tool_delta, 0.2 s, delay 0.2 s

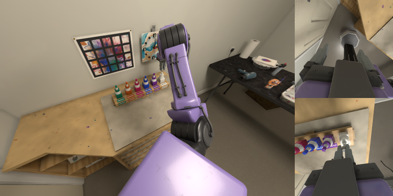R 117 418 677, 0 100 0, 88 0 47, 12. L -368 250 -46, 0 100 0, 62 0 79, 94. Base. Head -52 48. Camera 1479, 0 75 66, 100 0 0

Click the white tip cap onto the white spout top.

R500501510500500500488 L500500500
